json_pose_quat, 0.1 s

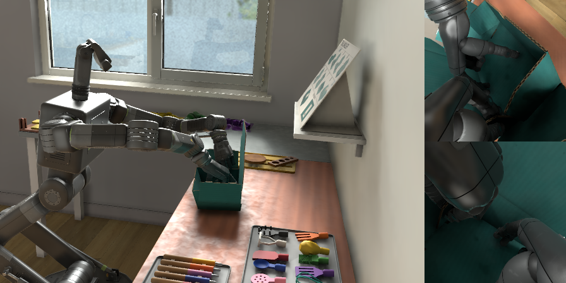R 590 14 17, 2 11 -99, 99 10 3, 89, tips 16 -5 125, 23 101 125, 5 96 125, -10 40 66, -21 39 60. L 606 115 43, 34 6 -94, -10 99 3, 0, tips 14 -40 124, 23 -52 126, 6 -52 124, -10 -43 56, -22 -42 51. Base. Camera 729 -1595 731, -10 95 -30, 99 12 4
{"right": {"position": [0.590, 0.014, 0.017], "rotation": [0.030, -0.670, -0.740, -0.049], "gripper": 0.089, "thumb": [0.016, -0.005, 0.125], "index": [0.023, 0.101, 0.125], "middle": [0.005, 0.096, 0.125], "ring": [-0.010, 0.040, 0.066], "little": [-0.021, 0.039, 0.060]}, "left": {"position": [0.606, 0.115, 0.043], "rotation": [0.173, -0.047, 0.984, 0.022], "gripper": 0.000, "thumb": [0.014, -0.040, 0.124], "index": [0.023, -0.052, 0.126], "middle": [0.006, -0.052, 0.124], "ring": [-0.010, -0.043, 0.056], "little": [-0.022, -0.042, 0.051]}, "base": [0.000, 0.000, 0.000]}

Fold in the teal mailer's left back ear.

{"right": {"position": [0.586, 0.013, 0.002], "rotation": [0.041, -0.672, -0.738, -0.038], "gripper": 0.073, "thumb": [0.017, 0.001, 0.126], "index": [0.023, 0.103, 0.125], "middle": [0.005, 0.093, 0.128]}, "left": {"position": [0.606, 0.115, 0.037], "rotation": [0.166, -0.046, 0.985, 0.024], "thumb": [0.022, -0.069, 0.109], "index": [0.019, -0.033, 0.117], "middle": [0.005, -0.043, 0.120], "ring": [-0.010, -0.042, 0.056]}}
